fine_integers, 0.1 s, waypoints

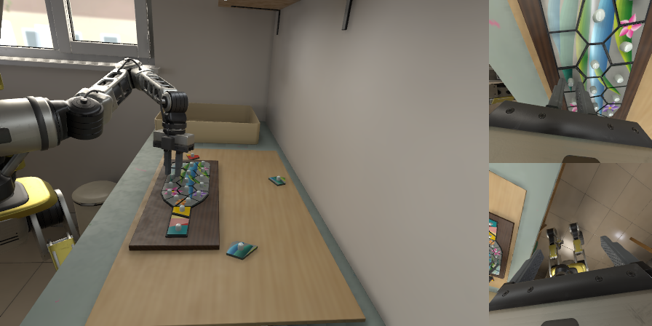R 320 -118 331, 0 0 -100, 0 -100 0, 110. L 165 412 52, 6 -11 -99, 88 48 0, 22. Base. Camera 856 -6 431, -63 67 -39, 70 71 7
32017,-11823,33127,-31416,-5,3,11000,16489,41181,5168,15474,26099,-981,2235,0,0,0

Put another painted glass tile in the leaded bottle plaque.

32029,-11804,33152,-31414,-4,3,11000,15781,41887,7168,15537,26043,-942,2235,0,-4,-1
